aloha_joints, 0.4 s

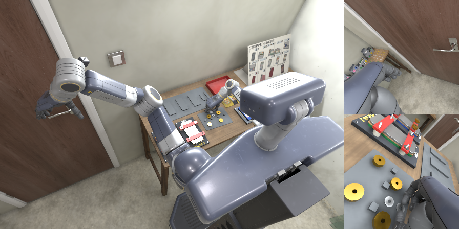R joints 42 43 -49 59 68 -89 -88, 510 -241 861, 0 0 -100, 8 100 0, 6, tips 18 32 106, 18 61 107, 6 44 68, -10 40 61, -21 39 55. L joints 10 107 44 73 -73 -107 -26, 423 528 1367, 0 0 -100, -59 -80 0, 96, tips 15 12 123, 21 -106 124, 4 -106 125, -13 -107 122, -28 -104 102. Torso joints 658. Base. Camera -95 392 1919, 53 -29 -80, -44 -90 4
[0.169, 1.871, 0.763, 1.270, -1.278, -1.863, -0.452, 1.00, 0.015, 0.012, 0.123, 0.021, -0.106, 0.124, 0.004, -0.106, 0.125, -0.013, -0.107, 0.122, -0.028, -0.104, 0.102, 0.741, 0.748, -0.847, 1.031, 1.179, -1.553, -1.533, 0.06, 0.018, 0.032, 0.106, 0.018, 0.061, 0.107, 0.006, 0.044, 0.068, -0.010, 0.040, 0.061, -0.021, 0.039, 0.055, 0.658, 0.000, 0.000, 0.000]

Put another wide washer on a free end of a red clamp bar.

[0.169, 1.871, 0.763, 1.272, -1.277, -1.863, -0.454, 1.00, 0.015, 0.012, 0.123, 0.021, -0.106, 0.124, 0.004, -0.106, 0.125, -0.013, -0.107, 0.122, -0.028, -0.104, 0.102, 0.770, 0.760, -0.878, 1.096, 1.201, -1.576, -1.480, 0.00, 0.018, 0.034, 0.105, 0.019, 0.058, 0.106, 0.006, 0.044, 0.064, -0.010, 0.041, 0.058, -0.021, 0.041, 0.052, 0.658, 0.000, 0.000, 0.000]
